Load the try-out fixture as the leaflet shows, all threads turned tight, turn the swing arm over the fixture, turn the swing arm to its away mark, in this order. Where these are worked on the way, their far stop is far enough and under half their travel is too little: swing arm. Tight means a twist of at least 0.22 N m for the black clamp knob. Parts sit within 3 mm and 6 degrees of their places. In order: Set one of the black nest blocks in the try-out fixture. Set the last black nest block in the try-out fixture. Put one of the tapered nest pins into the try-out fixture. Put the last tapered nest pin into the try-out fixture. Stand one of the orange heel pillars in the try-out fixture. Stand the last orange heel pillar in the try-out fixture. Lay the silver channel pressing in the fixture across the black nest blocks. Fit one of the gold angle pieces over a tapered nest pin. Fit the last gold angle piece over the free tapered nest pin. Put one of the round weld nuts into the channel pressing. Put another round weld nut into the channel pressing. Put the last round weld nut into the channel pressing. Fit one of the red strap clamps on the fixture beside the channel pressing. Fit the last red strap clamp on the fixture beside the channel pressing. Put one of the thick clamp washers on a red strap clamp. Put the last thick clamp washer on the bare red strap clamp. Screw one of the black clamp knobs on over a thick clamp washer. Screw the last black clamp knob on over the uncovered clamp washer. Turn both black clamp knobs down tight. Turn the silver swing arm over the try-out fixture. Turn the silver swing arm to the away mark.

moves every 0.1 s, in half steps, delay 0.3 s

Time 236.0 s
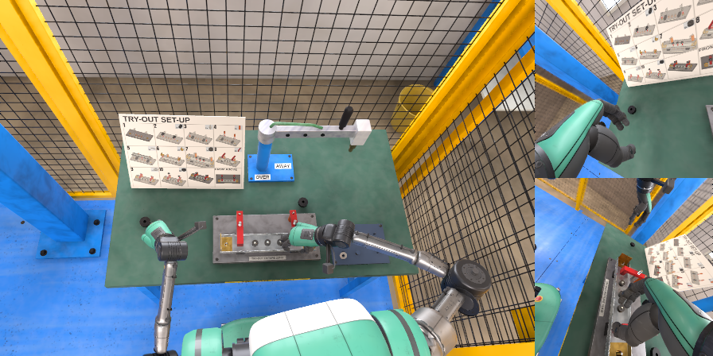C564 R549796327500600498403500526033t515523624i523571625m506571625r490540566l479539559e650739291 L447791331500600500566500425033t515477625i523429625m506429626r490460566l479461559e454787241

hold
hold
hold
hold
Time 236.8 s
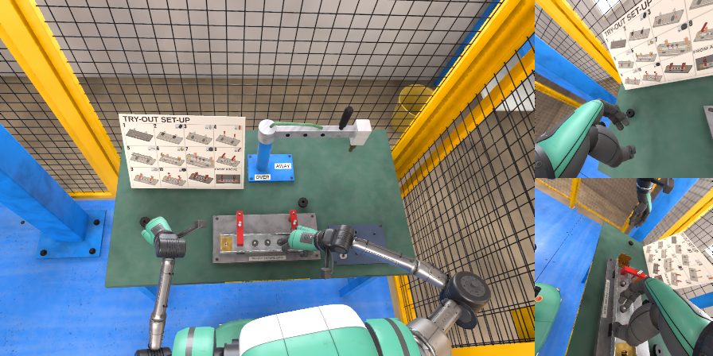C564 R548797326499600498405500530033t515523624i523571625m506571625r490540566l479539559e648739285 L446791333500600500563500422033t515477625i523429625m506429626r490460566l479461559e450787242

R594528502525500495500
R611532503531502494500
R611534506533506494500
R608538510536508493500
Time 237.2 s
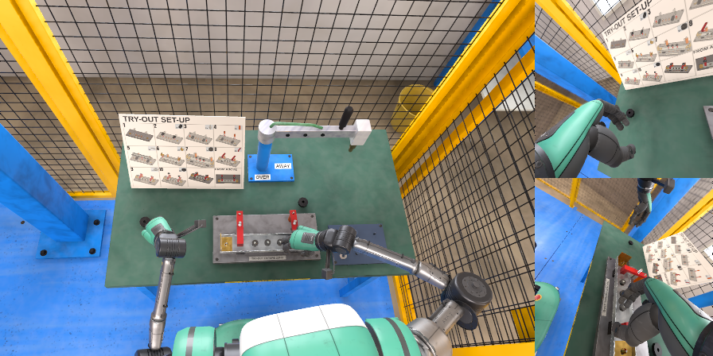C564 R556799327501600504405499530037t515521624i523573625m506573625r490540566l479539559e654736277 L447792334500600500563500422033t515477625i523429625m506429626r490460566l479461559e451787242

R599542511538506495500
R581542509531504494500
R562538504524502496500
R552536503520500498500
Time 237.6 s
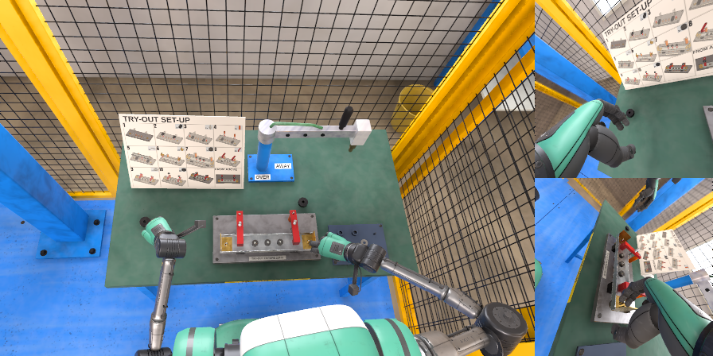C564 R577805329504596526406495533041t515519624i523575625m506575625r490540566l479539559e661730263 L447791333500600500563500422033t515477625i523429625m506429626r490460566l479461559e451787242

R544538503515500497500
R532542502511500496500
R519540502508500496500
R510524500
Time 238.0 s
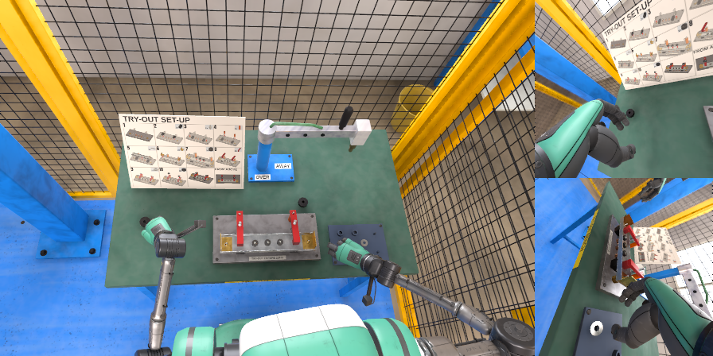C564 R592813332507589545407490534041t515519624i523575625m506575625r490540566l479539559e663726255 L447791333500600500563500422033t515477625i523429625m506429626r490460566l479461559e451787242

R503510500
hold
hold
hold
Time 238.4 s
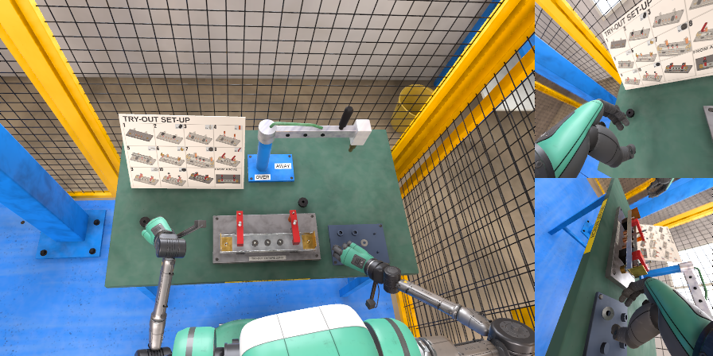C564 R597819333508586550406490534041t515519624i523575625m506575625r490540566l479539559e663728256 L447791333500600500563500422033t515477625i523429625m506429626r490460566l479461559e451787242

hold
R501504498
R500504497
hold
R500504497502498501500
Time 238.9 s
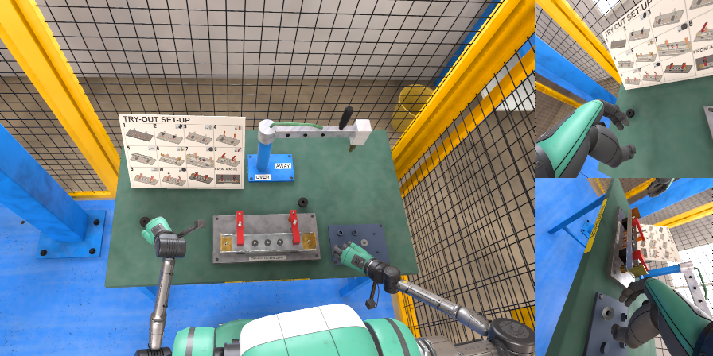C564 R597819333509586550406490534041t515519624i523575625m506575625r490540566l479539559e663728256 L447791333500600500563500422033t515477625i523429625m506429626r490460566l479461559e451787242

hold
R500502500500500500500
R500504500
R501516498503498500500
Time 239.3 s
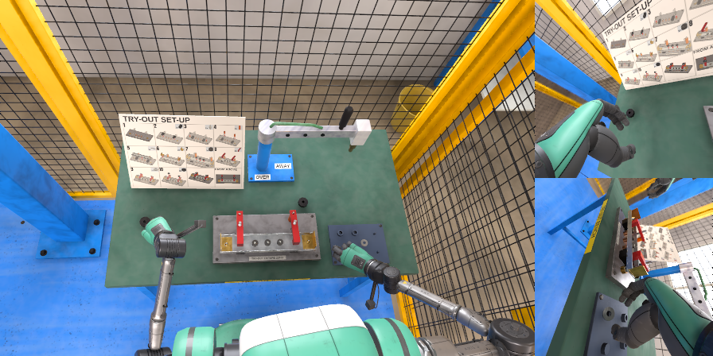C564 R596820333508586551406489533041t515519624i523575625m506575625r490540566l479539559e663728256 L447791333500600500563500422033t515477625i523429625m506429626r490460566l479461559e451787242

R503532497506494499500
R502538494506494499500t500504500i500496500m500496500
R501532496503496500500t500505500i500499500m500498500
R501520498t500501500
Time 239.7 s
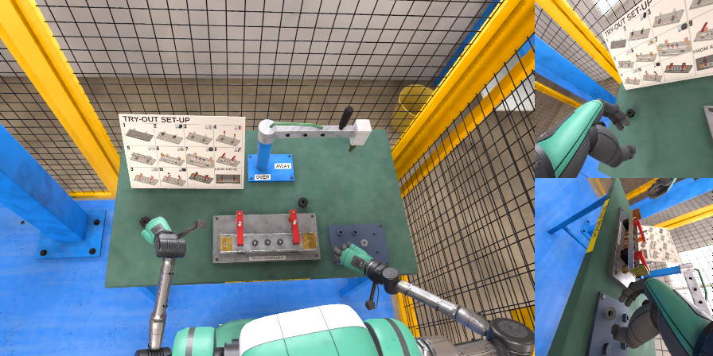C564 R596821333508585552406489532041t515519624i523575625m506575625r490540566l479539559e663728256 L447791333500600500563500422033t515477625i523429625m506429626r490460566l479461559e451787242

Rt500501500i500499500m500499500
R501506498t502508499i500495500m500495499r500500498l500500499
Rt502515497i499491499m500491498r500500497l501500497
Rt503518496i499490498m500491497
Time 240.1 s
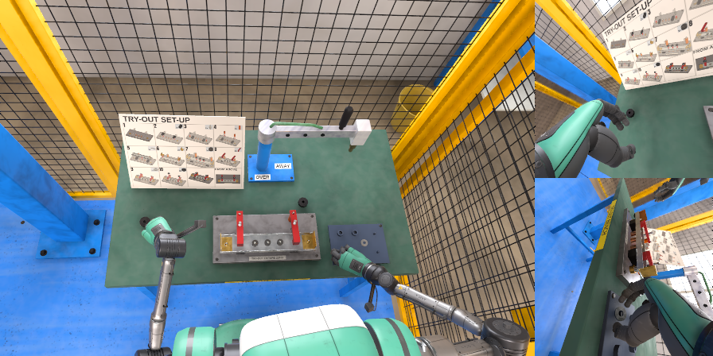C564 R596826332506584554405488529035t514523624i523573625m506572625r490540566l479539559e662732257 L447791333500600500563500422033t515477625i523429625m506429626r490460566l479461559e451787242

Rt502514496i500490498m499492498r500500497l501501497
Rt500507498i500495499r500500497l501501498
Rm500491498l500500498
Rt500507498m500489496r500500497l500500498
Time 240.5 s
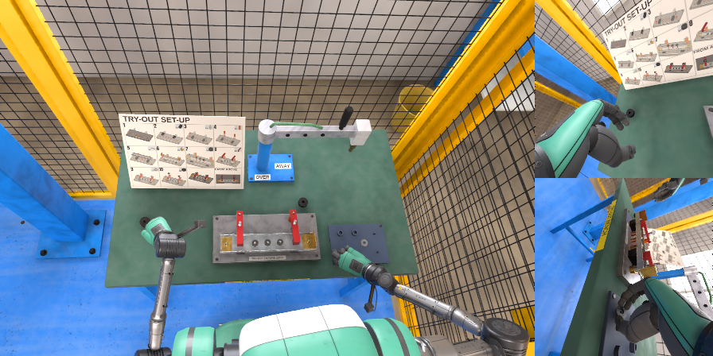C564 R596826332506584554405488529016t516535622i523565624m506567624r490540563l479539557e662733257 L447791333500600500563500422033t515477625i523429625m506429626r490460566l479461559e451787242

Rt500509498i500496500m500488496l500500498
Rt500510498r500501497l500501498
Rt500511497m500487495
Rt500512496i500496499m500486495l500501499
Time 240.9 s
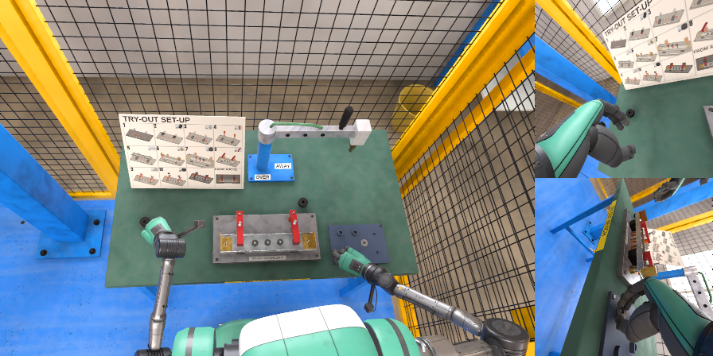C564 R596826332506584554405488529014t516536622i523563624m506566625r490540560l479540554e662733257 L447791333500600500563500422033t515477625i523429625m506429626r490460566l479461559e451787242

Rt500513496i500495499r500501499l500501499
hold
Rt500510497i499496499m499488495
Rt500504499i500499500m500496499
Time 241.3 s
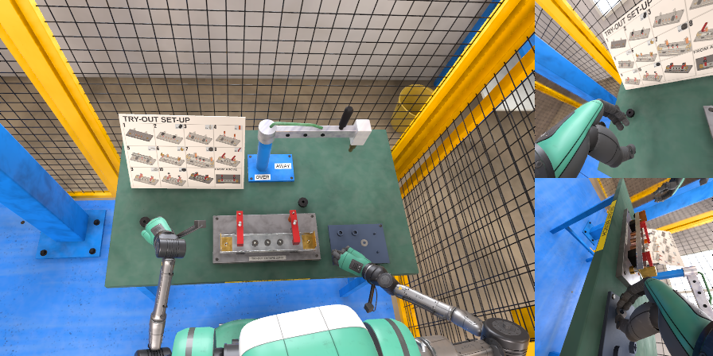C564 R596826332506584554405488529014t516536622i523562624m507566626r490541557l478541552e662732257 L447791333500600500563500422033t515477625i523429625m506429626r490460566l479461559e451787242

Rt500499500i500501500m500501500r500499500
Rt500499500i500502500m500502500
Rt500498500i500503500m500502500
Rt500498500i500503500m500503500
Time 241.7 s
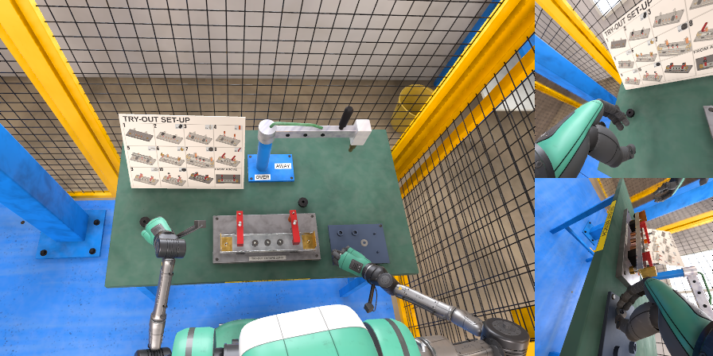C564 R596826332506584554405488529014t516535623i523562625m506566626r490542557l478541551e662732257 L447791333500600500563500422033t515477625i523429625m506429626r490460566l479461559e451787242

Rt500494500i500507500m500505500r500500501l500499501
Rt500488501i501513501m500508500r500499502l500500503
Rt500488501i501515501r500501505l500499503
Rt500489502i501514501m500503500r500500504l501498504
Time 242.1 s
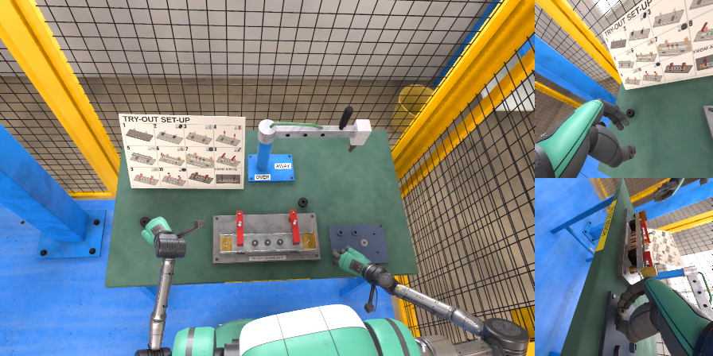C564 R596826332506584554405488529020t515532623i523564624m506570626r490541557l478541552e662733257 L447791333500600500563500422033t515477625i523429625m506429626r490460566l479461559e451787242

Rt501491501i500509500l501498505
Rt501491501i500500501r500500502
Rt502492501i500495500r500500502
Rt503493501l500500501
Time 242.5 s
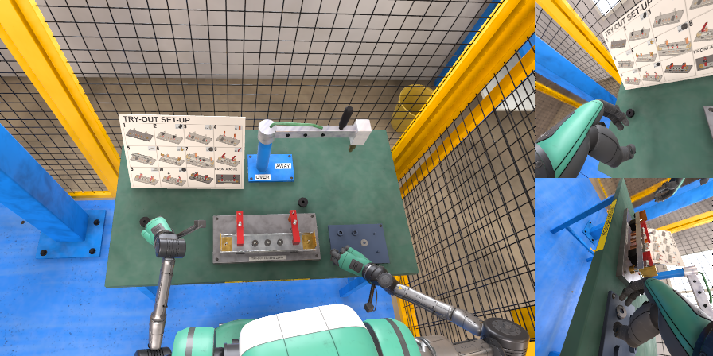C564 R596826332506584554405488529042t513522624i524581625m506576626r491541562l479539556e662733257 L447791333500600500563500422033t515477625i523429625m506429626r490460566l479461559e451787242

Rt503493501r499500502l500500501
Rt504494501r499500502
Rt505495501i500499500
Rr500500501
